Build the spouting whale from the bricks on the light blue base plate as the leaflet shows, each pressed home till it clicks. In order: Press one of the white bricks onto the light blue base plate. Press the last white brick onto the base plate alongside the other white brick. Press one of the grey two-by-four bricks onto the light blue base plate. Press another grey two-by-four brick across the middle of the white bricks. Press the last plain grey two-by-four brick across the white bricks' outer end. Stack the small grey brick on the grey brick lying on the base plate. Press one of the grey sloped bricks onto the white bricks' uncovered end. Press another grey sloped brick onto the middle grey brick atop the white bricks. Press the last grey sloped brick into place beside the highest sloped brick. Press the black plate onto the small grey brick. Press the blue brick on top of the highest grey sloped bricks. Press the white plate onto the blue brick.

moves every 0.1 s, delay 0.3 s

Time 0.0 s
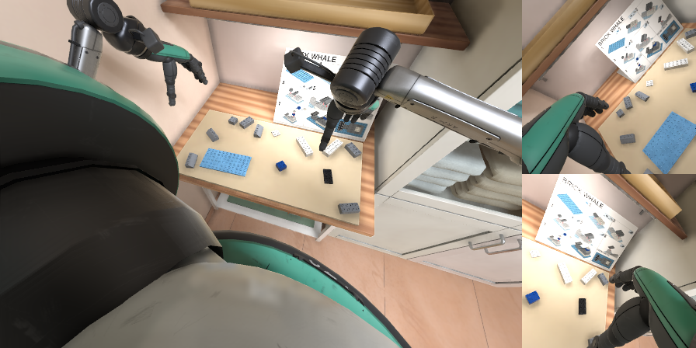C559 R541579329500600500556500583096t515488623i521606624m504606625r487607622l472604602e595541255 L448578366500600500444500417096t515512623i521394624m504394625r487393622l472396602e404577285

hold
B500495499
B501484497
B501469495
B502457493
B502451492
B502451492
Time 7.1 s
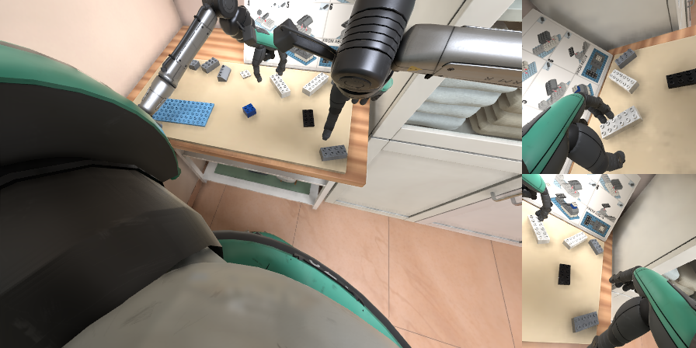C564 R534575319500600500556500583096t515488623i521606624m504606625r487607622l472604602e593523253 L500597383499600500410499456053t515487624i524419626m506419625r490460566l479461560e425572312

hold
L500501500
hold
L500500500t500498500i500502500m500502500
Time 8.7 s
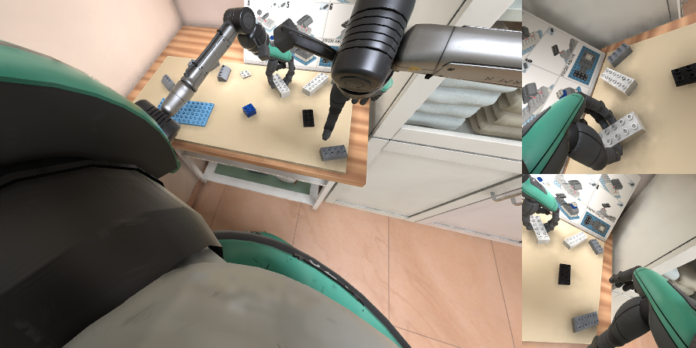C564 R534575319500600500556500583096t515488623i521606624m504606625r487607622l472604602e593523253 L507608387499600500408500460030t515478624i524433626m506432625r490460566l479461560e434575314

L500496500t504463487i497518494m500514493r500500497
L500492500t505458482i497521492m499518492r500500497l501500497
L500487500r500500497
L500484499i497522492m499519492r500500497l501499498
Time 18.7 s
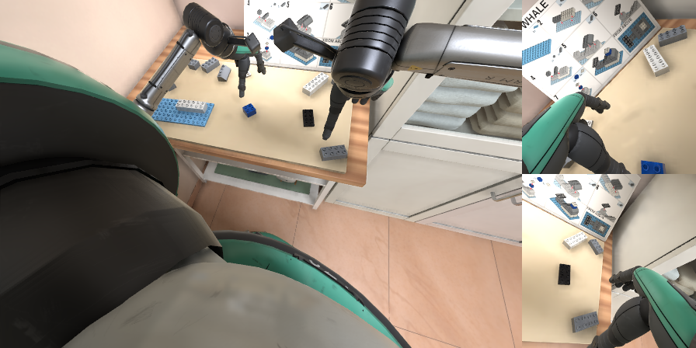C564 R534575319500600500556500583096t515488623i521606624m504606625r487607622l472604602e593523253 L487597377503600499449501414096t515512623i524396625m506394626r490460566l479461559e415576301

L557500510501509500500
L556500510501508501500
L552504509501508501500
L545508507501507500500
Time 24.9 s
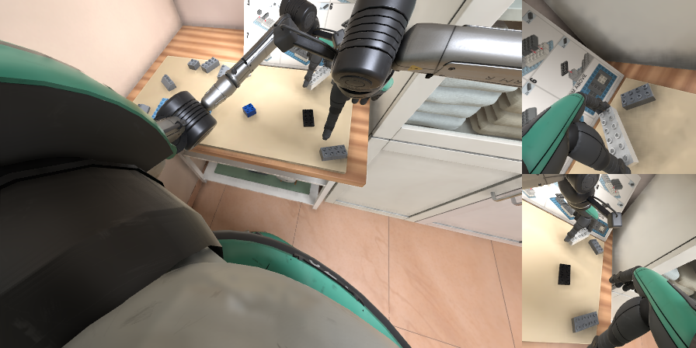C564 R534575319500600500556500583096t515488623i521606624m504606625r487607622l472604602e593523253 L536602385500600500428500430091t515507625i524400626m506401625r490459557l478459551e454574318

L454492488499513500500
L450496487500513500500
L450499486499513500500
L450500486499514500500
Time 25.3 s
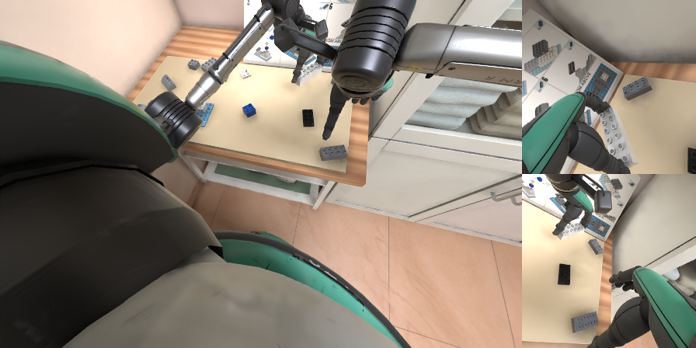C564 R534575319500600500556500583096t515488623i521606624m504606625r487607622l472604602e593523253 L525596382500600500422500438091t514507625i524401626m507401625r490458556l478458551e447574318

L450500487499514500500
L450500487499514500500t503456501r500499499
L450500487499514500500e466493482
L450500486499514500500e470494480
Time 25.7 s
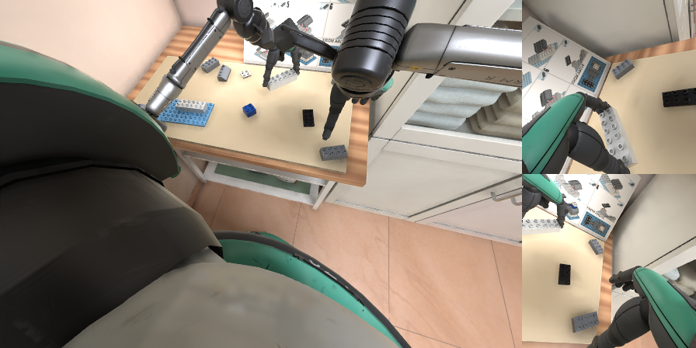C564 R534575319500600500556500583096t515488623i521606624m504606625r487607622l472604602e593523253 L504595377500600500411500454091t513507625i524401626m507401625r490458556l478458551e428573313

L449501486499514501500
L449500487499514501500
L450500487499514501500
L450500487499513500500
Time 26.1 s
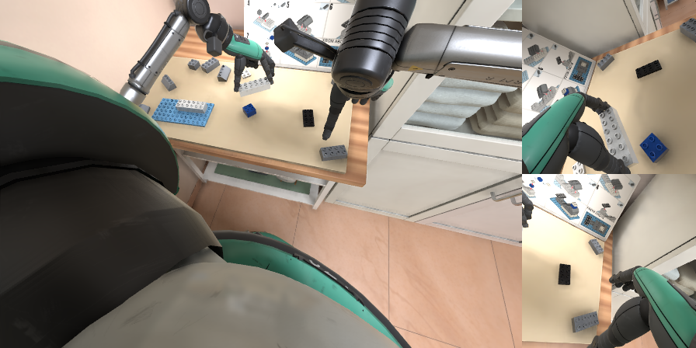C564 R534575319500600500556500583096t515488623i521606624m504606625r487607622l472604602e593523253 L484595371500600500404500472091t514507624i524401626m507402625r490457556l478458551e413570305

L449501487499513500500
L449501486499514501500
L450501487499514501500
L450502487499514501500
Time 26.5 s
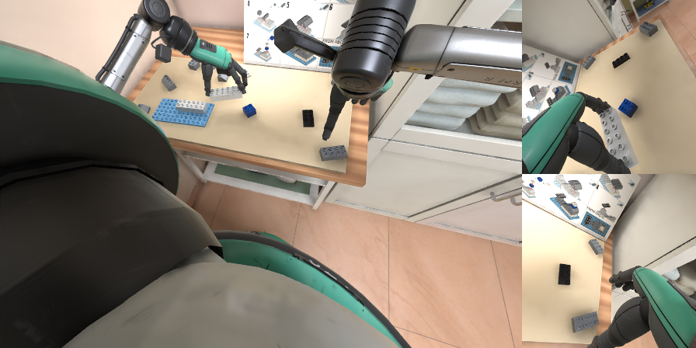C564 R534576319500600500556500583096t515488623i521606624m504606625r487607622l472604602e593523253 L463595366500600500400500491091t514507624i524401626m507402625r490457556l478458551e403568297

L453505488499513501500
L458510489499511501500
L469514491499508500500e491493491
L483517495500504500500e491492493
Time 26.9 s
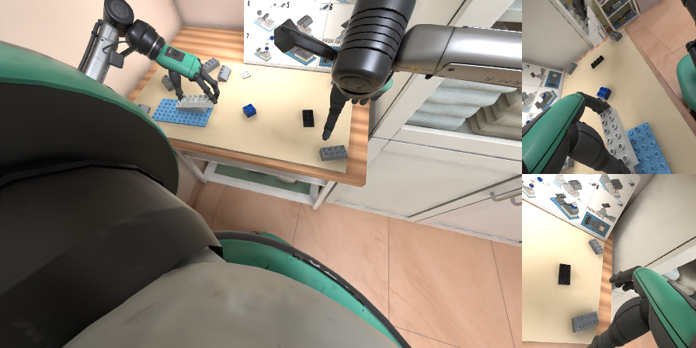C564 R534576319500600500556500583096t515488623i521606624m504606625r487607622l472604602e593523253 L442596360499600500401500511091t514507624i524401626m507402625r490457556l478458551e399568290

L493514498500502501500
hold
L499502500
hold
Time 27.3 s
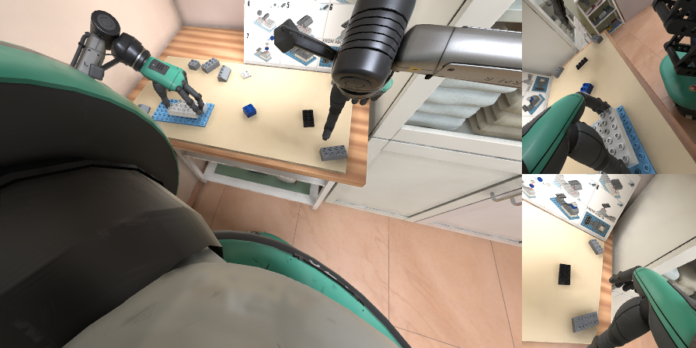C564 R534576319500600500556500583096t515488623i521606624m504606625r487607622l472604602e594523253 L432601357500600499402500521091t514507624i524401626m507402625r490457556l478458551e396566286

hold
L501501501
L503502503501499500500
L504503504t503457501
L503504503501499500500
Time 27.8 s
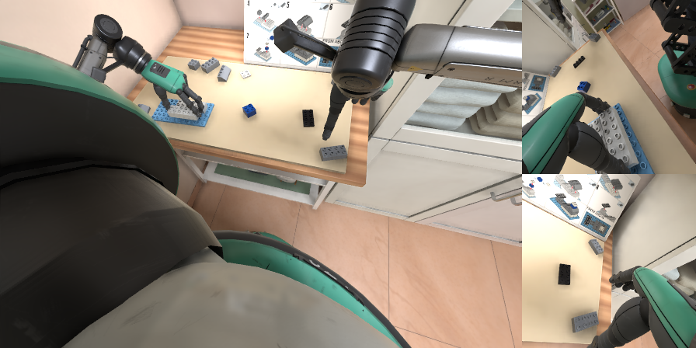C564 R534575319500600500556500583096t515488623i521606624m504606625r487607622l472604602e593523253 L431603357499600499402499521091t514507624i524401626m507402625r490457556l478458551e396565286

L502503502
L501502501500499499500
L500502500
L500502500
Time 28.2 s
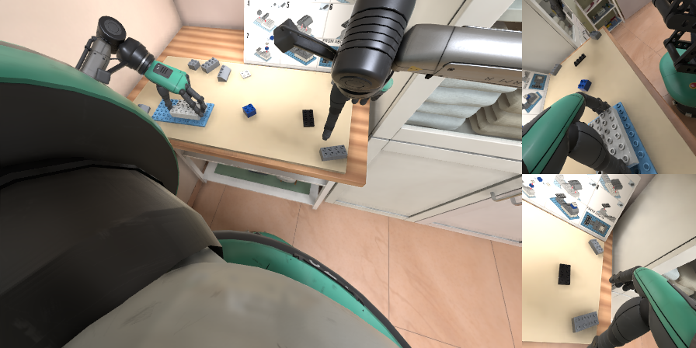C564 R534575319500600500556500583096t515488623i521606624m504606625r487607622l472604602e593523253 L432604359499600500402499520091t515507624i524401626m507402625r490457556l478458551e396566287

L500502500
hold
hold
L500500500499501500500
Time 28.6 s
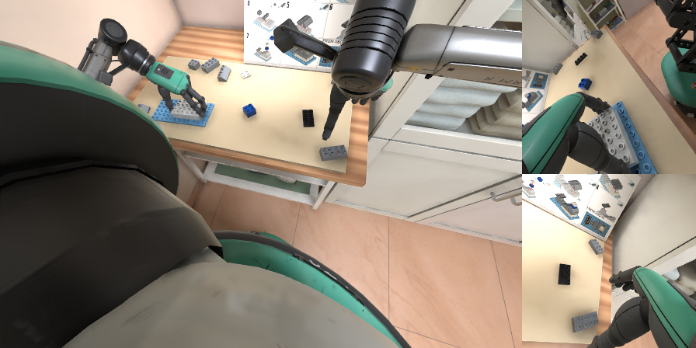C564 R534575319500600500556500583096t515488623i521606624m504606625r487607622l472604602e593523253 L433605359499600500402499519091t515507624i524401626m507402625r490457556l478458551e396566287

L500499500499502500500
L500501500t500457501
L500502500
hold
hold
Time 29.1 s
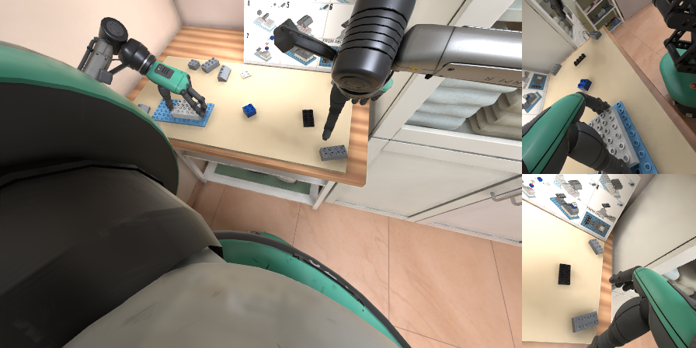C564 R534575319500600500556500583096t515488623i521606624m504606625r487607622l472604602e593523253 L433605359499600500402499521091t516507625i524401626m507402625r490457556l478458551e396566287

hold
L500504500
L500507500
L500511500
L500515500t499458501i499521503m499524499
L500518500t501452500i499519503m499522498
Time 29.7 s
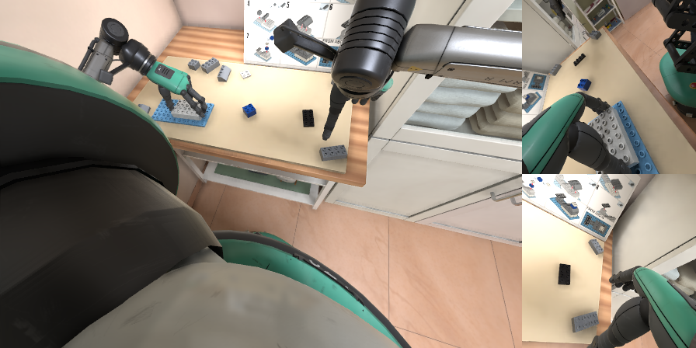C564 R534575319500600500556500583096t515488623i521606624m504606625r487607622l472604602e593523253 L433605359499600500402499521091t515507624i524401626m507402625r490457556l478458551e396566288

L499520500
hold
L499518500
hold
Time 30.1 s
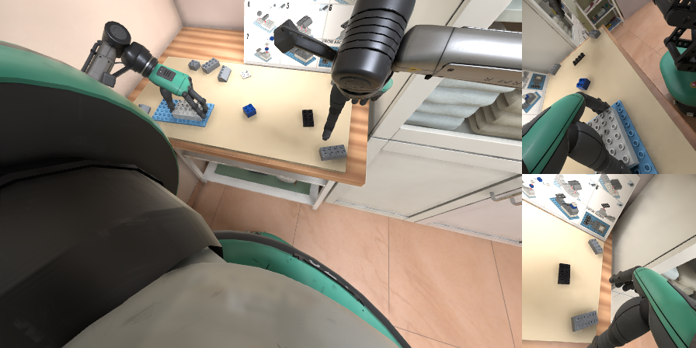C564 R534575319500600500556500583096t515488623i521606624m504606625r487607622l472604602e593523254 L433606360499600501402499521091t515509624i524401627m506403625r490457556l478458551e396566289

hold
L499510500t500475503i499510502m500511500
L499504500t499500500i500501500m500501500
L499503501t500501500i500499500m500499500
L500502501t500501500i500499500
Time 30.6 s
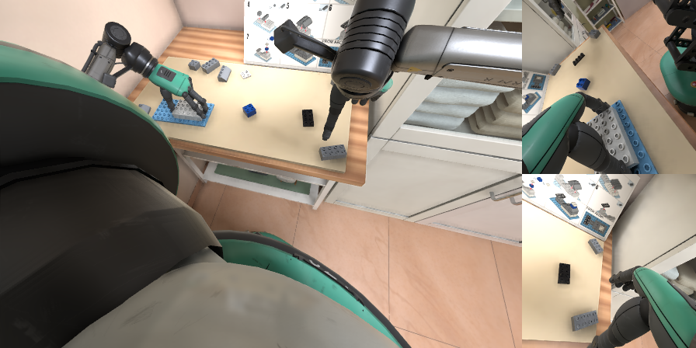C564 R534575319500600500556500583096t515488623i521606624m504606625r487607622l472604602e593523254 L433606360499600501402499521092t515509624i524401626m506403625r490457556l478458551e396566289

L500501500t500501500m500499501
Lt500501499m500498500
Lt500501499m500497500
L499499500m500497500
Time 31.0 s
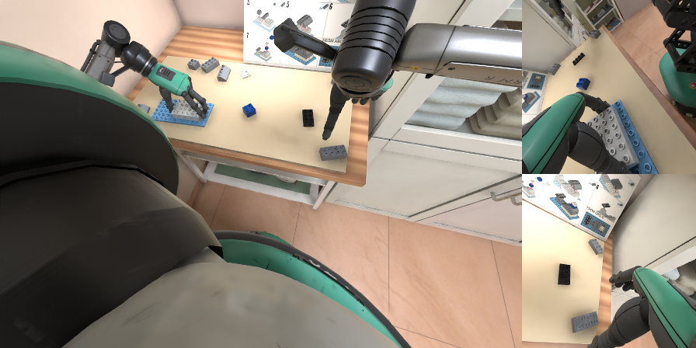C564 R534575319500600500556500583096t515488623i521606624m504606625r487607622l472604602e593523253 L433606359499600500402499521096t516512623i524399626m506401625r490457556l478458551e396566288

L499493500t500501500m500497500
L500486500m500499500
L500482500i500499500r500500501
L500483499i500497499m500496500r500501502l501502503
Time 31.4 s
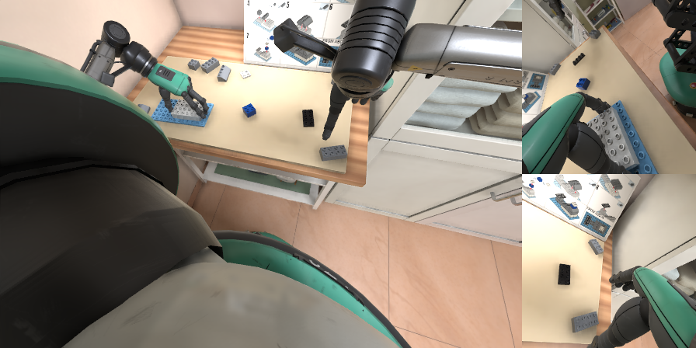C564 R534575319500600500556500583096t515488623i521606624m504606625r487607622l472604602e593523253 L432606359499600499402500521096t516513622i524400626m507398625r490457556l478458551e397566287

L500489500i500496498r500502506l500502505
Lt499499500i500496498m500497500r500501504l500501504
Li500497499l500500502
Lr500502503l500500502
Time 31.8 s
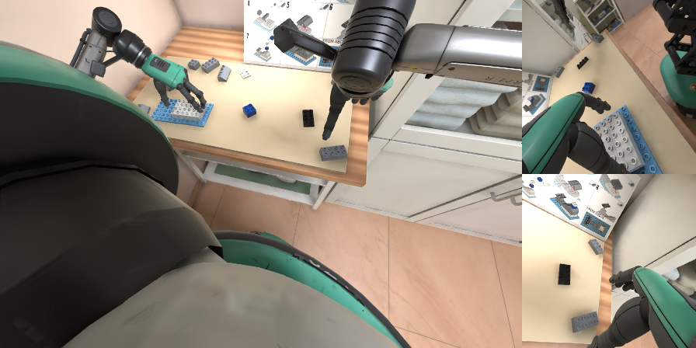C564 R534575319500600500556500583096t515488623i521606624m504606625r487607622l472604602e593523253 L433599359499600500402499521096t516513623i524398626m507395625r490458557l479460553e396565288

Li500499500r500502504
hold
Lr500500502l501500502
hold
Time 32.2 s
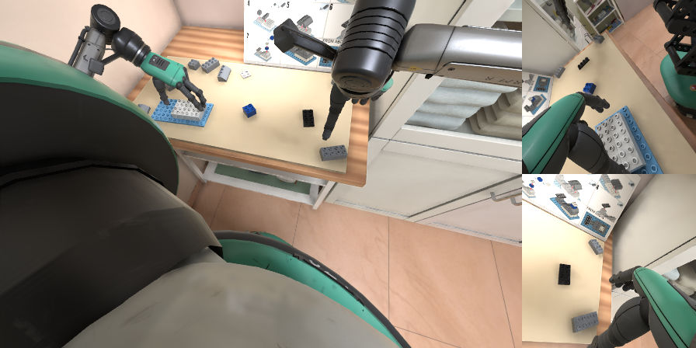C564 R534575319500600500556500583096t515488623i521606624m504606625r487607622l472604602e593523253 L433599359499600500402499521096t515512623i524395624m507393625r490460562l478460556e396565288

Lr500499501
L502498500t500491501i500507501m500504500l500500501
L511494501500498500500t500485501i500513501m500510500
L523491504500496500500t500483501i500514500m500513500
L536493507500494500500t500486500i500512500m500513500
L546497509500493500500t500493500i500511500m500513500e504496513
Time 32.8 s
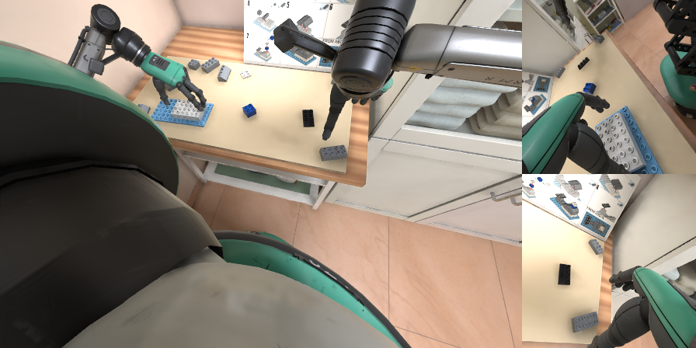C564 R534575319500600500556500583096t515488623i521606624m504606625r487607622l472604602e593523253 L433599359499600500402499521096t515510623i524396625m507394625r490460566l479460559e396565288

L551499509500492500500t500494500i500506500m500512500
L552499510500491500500i500505500m500505500
L552499510501491499500t500499500i500501500m500500501
L552500510501491499500t501492500i500505500m500502500r500500499l500500499
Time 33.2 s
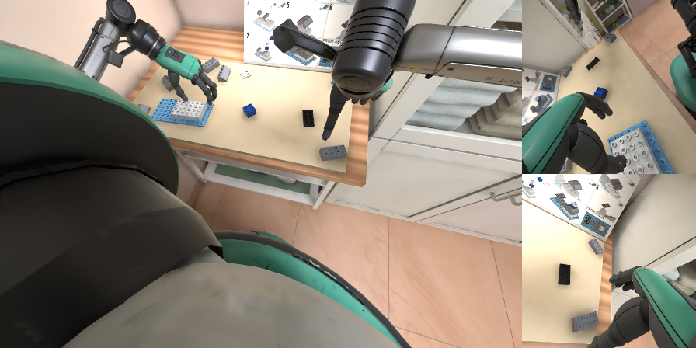C564 R534575319500600500556500583096t515488623i521606624m504606625r487607622l472604602e593523253 L446596362499600499401499513064t515492624i524414625m507411625r490460566l479461559e397564293

L553500509501492499500t500499500i500501500r500500501l500501500
L553500510501492499500t500494500i500503500m500504499r500500499
L553499510501491499500t500503500i500499500m500501500r500500501
L553499510500491499500
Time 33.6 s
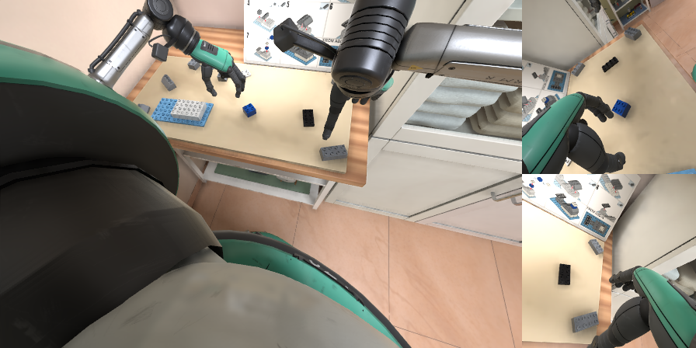C564 R534575319500600500556500583096t515488623i521606624m504606625r487607622l472604602e593523253 L468596366499600499400499501055t515488624i523419625m507416626r490460566l478461559e402561301

L553499510501492499500i500498500
L553500510501492499500
L553500510501491499500
L553499510501491499500
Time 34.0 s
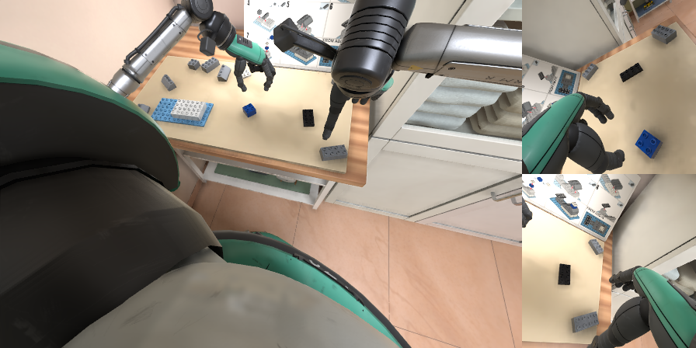C564 R534575319500600500556500583096t515488623i521606624m504606625r487607622l472604602e593523253 L490596370499600499401499489052t515486624i523420625m507419625r490460566l478461559e412564310

L553499510501491499500
L553499510501491500500
L553499510501492500500
L553499510501492499500
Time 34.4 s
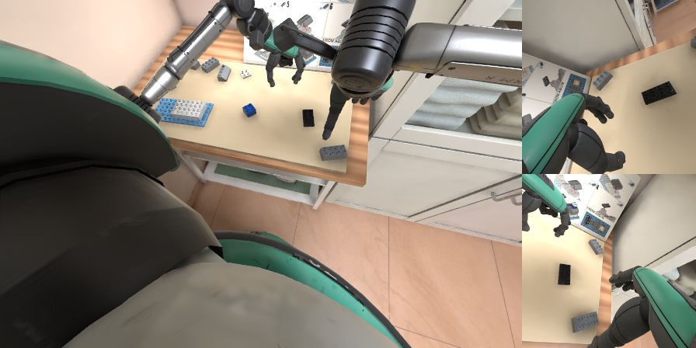C564 R534575319500600500556500583096t515488623i521606624m504606625r487607622l472604602e593523253 L512596374499600499403499477054t515488624i523419625m507419625r490460566l478461559e429568317

L553500510501491499500
L551502509501491500500
L547506508501493500500
L540509507501494499500
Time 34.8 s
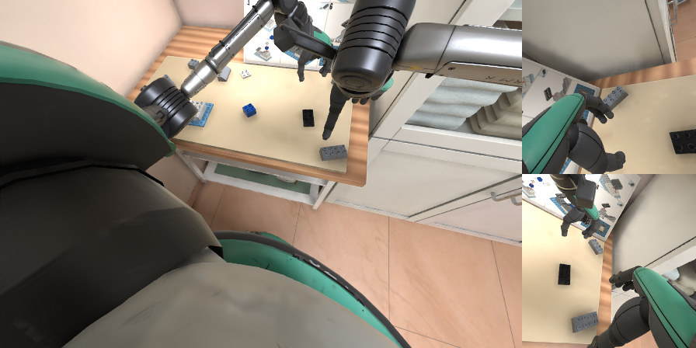C564 R534575319500600500556500583096t515488623i521606624m504606625r487607622l472604602e593523253 L533596379500600499406499466054t515488624i523419625m507419625r490460566l478461559e448568322

L526513505501495500500
L514514502
L506510500
hold
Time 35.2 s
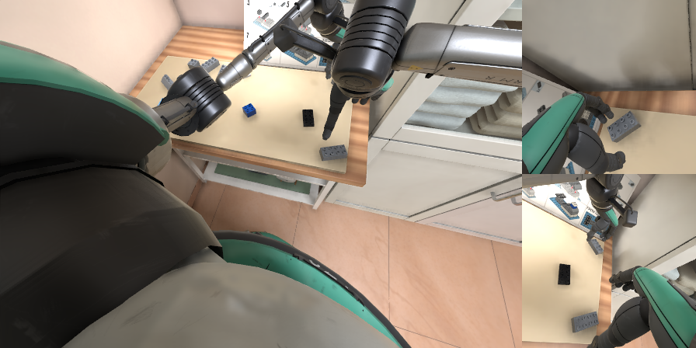C564 R534575319500600500556500583096t515488623i521606624m504606625r487607622l472604602e593523253 L553598382500600499410500456054t515488624i523419625m507419625r490460566l478461559e466565323

hold
L500500500
L500501500t500496500i500503500m500503500
L501505500500499499500t500494500i500505500m500505500
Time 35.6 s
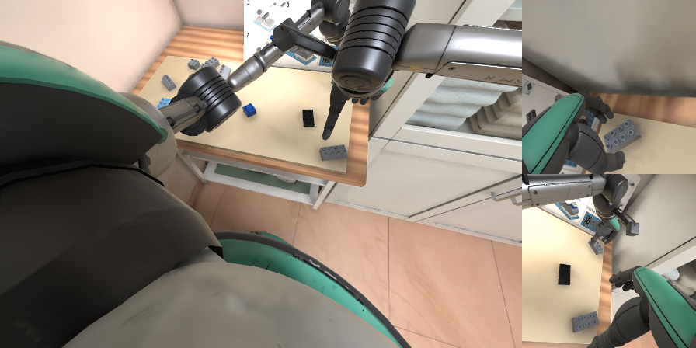C564 R534575319500600500556500583096t515488623i521606624m504606625r487607622l472604602e593523253 L556602383500600500411500454054t515488624i523419625m507419625r490460566l478461559e470565322

L501509500i500505500m500505500
L500512500t500496500i500505500m500505500
L500512500t500497500i500505500m500505500
L500508500t500497500i500505500m500505500
